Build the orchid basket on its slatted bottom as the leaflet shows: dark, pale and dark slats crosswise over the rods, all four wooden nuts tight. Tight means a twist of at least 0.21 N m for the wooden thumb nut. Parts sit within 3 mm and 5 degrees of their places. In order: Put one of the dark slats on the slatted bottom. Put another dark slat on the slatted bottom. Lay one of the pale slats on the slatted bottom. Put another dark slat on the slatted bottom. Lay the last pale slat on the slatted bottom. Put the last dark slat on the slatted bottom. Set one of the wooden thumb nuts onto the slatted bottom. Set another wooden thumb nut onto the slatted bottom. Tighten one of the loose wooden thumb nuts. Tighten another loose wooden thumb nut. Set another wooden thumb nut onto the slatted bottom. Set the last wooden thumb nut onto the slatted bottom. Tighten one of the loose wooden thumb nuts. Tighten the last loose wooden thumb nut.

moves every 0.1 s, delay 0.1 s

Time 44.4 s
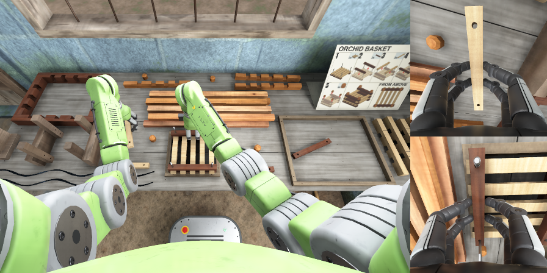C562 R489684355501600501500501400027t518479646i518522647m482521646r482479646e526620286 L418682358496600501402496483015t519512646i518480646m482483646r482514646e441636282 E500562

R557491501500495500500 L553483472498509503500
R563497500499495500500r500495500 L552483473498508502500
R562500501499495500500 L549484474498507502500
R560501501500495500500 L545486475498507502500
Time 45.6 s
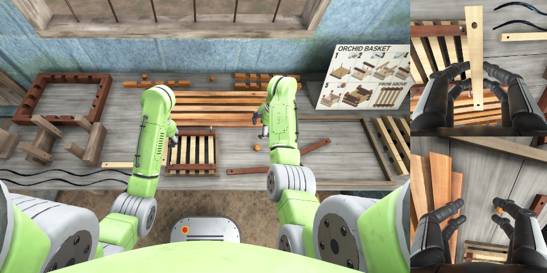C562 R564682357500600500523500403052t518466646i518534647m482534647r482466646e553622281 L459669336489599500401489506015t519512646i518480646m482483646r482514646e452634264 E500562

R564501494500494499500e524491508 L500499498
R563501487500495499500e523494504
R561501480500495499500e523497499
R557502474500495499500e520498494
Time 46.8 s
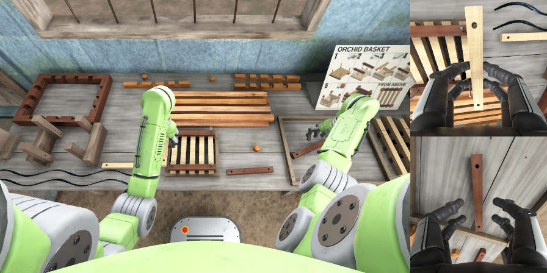C562 R619686340500600500539500408052t518466646i518534647m482534647r482466646e572618279 L459670336489599500401489506015t519512646i518480646m482483646r482514646e452634264 E500562

hold
R498499499
R497498499 L498500499
hold
hold
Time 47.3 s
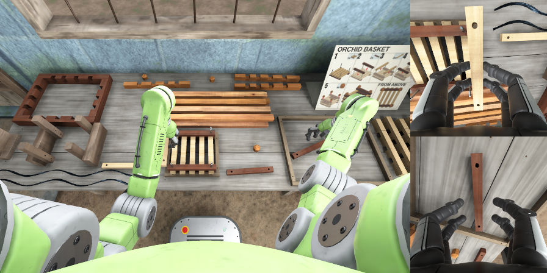C562 R619686340500600500539500408052t518466646i518534647m482534647r482466646e572618279 L459670336489599500401489506015t518512646i518481646m482483646r482514646e452634264 E500562

hold
R499499499 L505499499500500502500
L512499498501500503500
L513499498501500503500
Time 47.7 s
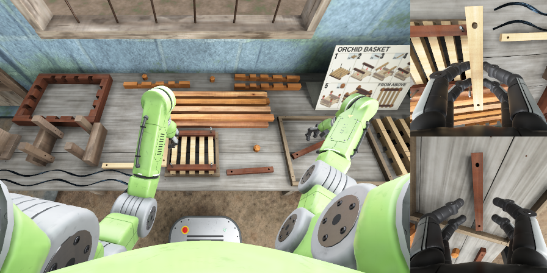C562 R619685340500600500539500408052t518466646i518534647m482534647r482466646e572618279 L459670336487599500401487506015t518512646i518481646m482483646r482514646e452634264 E500562

L511500499501499503500
L506502499
L501504499
L499505499
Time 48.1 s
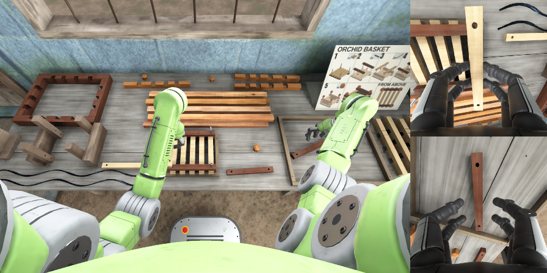C562 R618685340500600500539500408052t518466646i518534647m482534647r482466646e572618279 L464670335483599501402483505015t518512646i518481646m482483646r482514646e454635265 E500562

L499507499
L499508498
L500508498
L500508498
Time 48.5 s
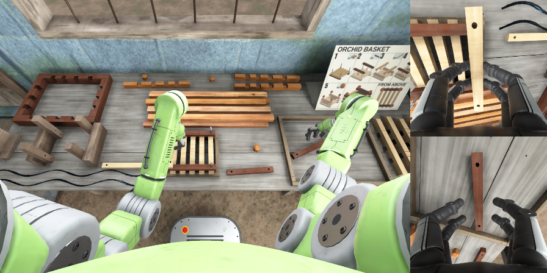C562 R618685340500600500539500408052t518466646i518534647m482534647r482466646e572618279 L464673335484599502401484505015t518512646i518481646m482483646r482514646e454637264 E500562

L500509498t500473484r501468483
L499509499r501467482
L499508499
L498506499499500498500i501536482
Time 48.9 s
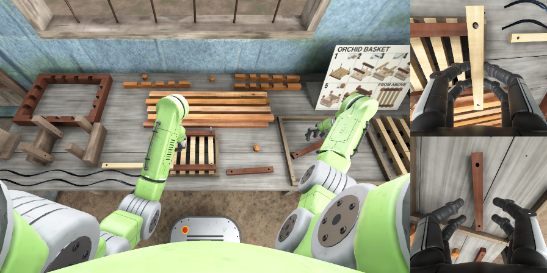C562 R619685340500600500539500408052t518466646i518534647m482534647r482466646e572618279 L464677335484599501401484505015t519512646i518481645m482483646r482515646e454638264 E500562

L498506499498500496500
L498505500
L498502499500500499500
L498499499
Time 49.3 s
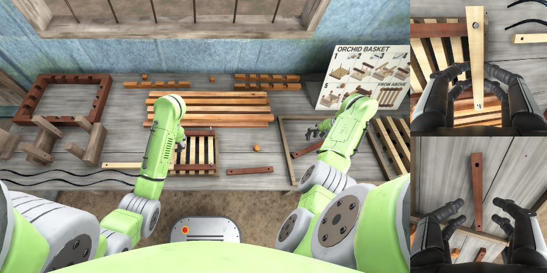C562 R618685340500600500539500408052t518466646i518534647m482534647r482466646e572618279 L464679335487599499401487506015t519512646i518481646m482483645r482515646e453639264 E500562

hold
Re500505500 L499500499e501506504
L498505499499500499500e500507505
L497509500498500498500e500503503
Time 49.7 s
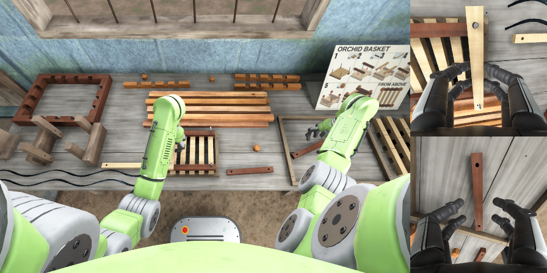C562 R618684340500600500539500408052t518466646i518534647m482534647r482466646e571618279 L464678336488599499401488506015t519512646i518481646m482483645r482515646e453639265 E500562

L498510500
L498510500
L499505499
hold
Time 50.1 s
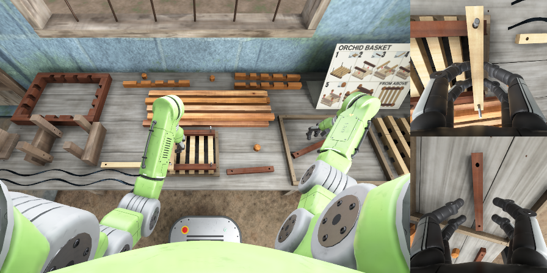C562 R618684340500600500539500408052t518466646i518534647m482534647r482466646e572618278 L464682336489599497401489506015t519512646i518481646m482483645r482515646e453639265 E500562

hold
hold
L498502499501500500500
hold
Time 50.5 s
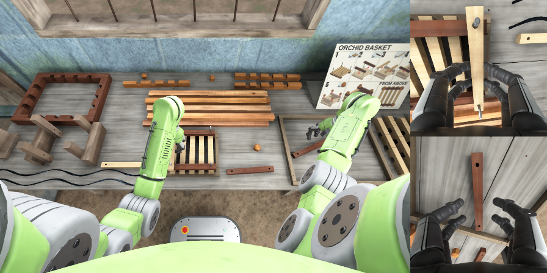C562 R618684340500600500539500408052t518466646i518534647m482534647r482466646e572618279 L464682336489599498401489506015t519512646i518481646m482483645r482515646e453640265 E500562

L499502499501500500500
hold
hold
L498501499t500478489i500528488m500529486r500473487
L498500499t500492497i500510497m500511497r500490497
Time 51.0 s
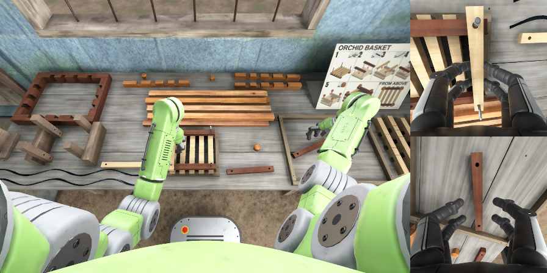C562 R618684340500600500539500408052t518466646i518534647m482534647r482466646e572618279 L464683336489599499401489506015t519512646i518481646m482483645r482515646e452640264 E500562

Lt500501500i500500501m500500501r500501500
L499499499t500501500i500499500m500499500r500501500
Lt500501500i500499500m500499500r500501500
L498497499t500502499i500499499m500499499r500501499
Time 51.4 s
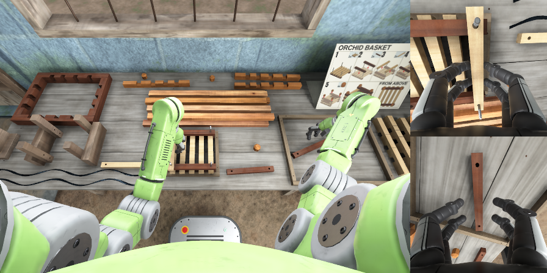C562 R618684340500600500539500408052t518466646i518534647m482534647r482466646e572618279 L464682336489599499401489506020t519515647i518479647m482481647r482517647e452640264 E500562

L497486499500501500500t500507499i500495499m500495499r500506499
L494476497499505500500t500514500i500488500m500488500r500512500
L477474493496518498500t500516500i500482500m500482500r500516500
L459479488494533497500i500489500m500489500
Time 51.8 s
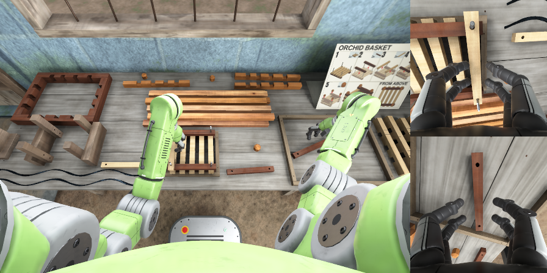C562 R618684340500600500539500408052t518466646i518534647m482534647r482466646e572618278 L463677335489599499401489509033t519522646i518473646m482475646r482522646e452638264 E500562

L448494485493542496500i500497500m500496500
L443509484493546495500i500503500r500502500
L442516484494548494500
L443517484494548494500
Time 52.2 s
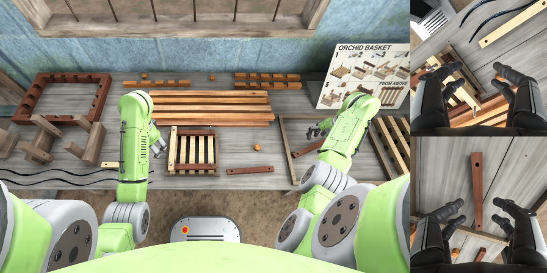C562 R618683340500600500539500408052t518466646i518534647m482534647r482466646e572618279 L442674330494600494422499563054t519533646i518464646m482465646r482534646e448633259 E500562

L446516484495546494500
L451514485496541494500
L462511488498532495500
L474507492499522497500
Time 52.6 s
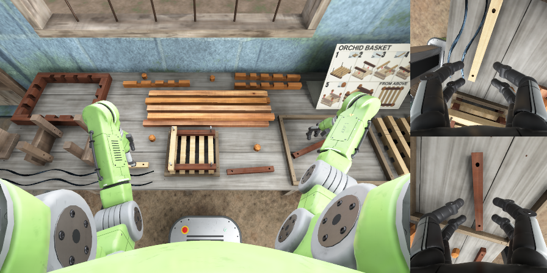C562 R619684340500600500539500408052t518466646i518534647m482534647r482466646e572618279 L419681323499599489480511597052t519533646i518465646m482465646r482534646e444630258 E500562

L486504496499511499500
hold
hold
Le502481497
